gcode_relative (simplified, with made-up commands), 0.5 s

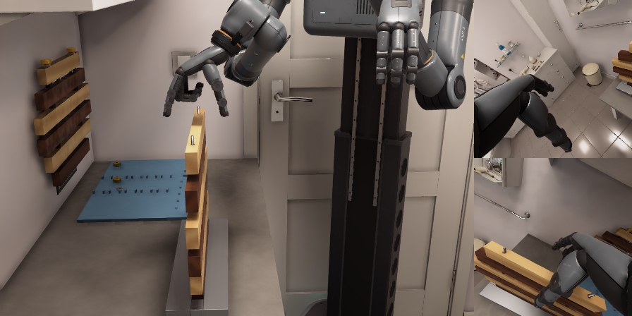R 604 -141 370, 21 11 -97, 56 -83 2, 68, tips 17 -11 122, 29 104 124, 6 44 79, -13 41 66. L 509 216 464, 0 0 -100, -94 -33 0, 96, tips 17 13 122, 29 -106 123, 6 -107 125, -18 -107 121. Camera 1424 490 627, -79 -51 -33, -54 84 -2

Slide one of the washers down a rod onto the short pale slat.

T1 G91 G1 X0.3 Y-8.9 Z-1.2 A0.0 B0.0 C0.0 S54.2
T1 M100 (thumb) -0.3 11.4 2.0
T1 M100 (index) -1.5 -14.2 2.1
T1 M100 (middle) 0.0 0.6 -3.6
